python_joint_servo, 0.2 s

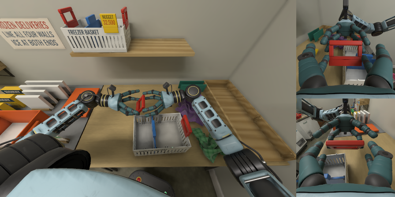R joints 45 8 -47 80 107 -74 29, 413 145 186, -39 88 -26, 92 38 -12, 105, tips 19 -61 131, 19 60 131, -19 60 131, -19 -61 132. L joints -28 53 18 125 -50 52 -159, 396 185 190, 36 -92 -14, -92 -38 13, 112, tips 19 77 126, 19 -77 126, -19 -50 133, -19 50 133. Torso joints 691. Base. Head 20 48. Camera 127 29 569, 62 23 -75, 35 -94 0
right.servo_j([0.792, 0.139, -0.828, 1.391, 1.859, -1.289, 0.506])
right.gripper.move(0.105)
right.move_thumb(0.019, -0.061, 0.131)
right.move_index(0.019, 0.060, 0.131)
right.move_middle(-0.019, 0.060, 0.131)
right.move_ring(-0.019, -0.061, 0.132)
left.servo_j([-0.497, 0.927, 0.306, 2.180, -0.878, 0.916, -2.768])
left.gripper.move(0.112)
left.move_thumb(0.019, 0.077, 0.126)
left.move_index(0.019, -0.077, 0.126)
left.move_middle(-0.019, -0.050, 0.133)
left.move_ring(-0.019, 0.050, 0.133)
torso.move(0.691)
base.move(0.000, 0.000, 0.000)
head.move(0.355, 0.840)

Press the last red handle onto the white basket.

right.servo_j([0.791, 0.139, -0.829, 1.395, 1.858, -1.287, 0.509])
right.gripper.move(0.098)
right.move_thumb(0.019, -0.055, 0.131)
right.move_index(0.019, 0.054, 0.131)
right.move_middle(-0.019, 0.055, 0.131)
right.move_ring(-0.019, -0.056, 0.132)
left.servo_j([-0.498, 0.926, 0.306, 2.180, -0.878, 0.917, -2.769])
left.move_index(0.019, -0.077, 0.125)
left.move_middle(-0.019, -0.023, 0.133)
left.move_ring(-0.019, 0.023, 0.133)
head.move(0.355, 0.841)
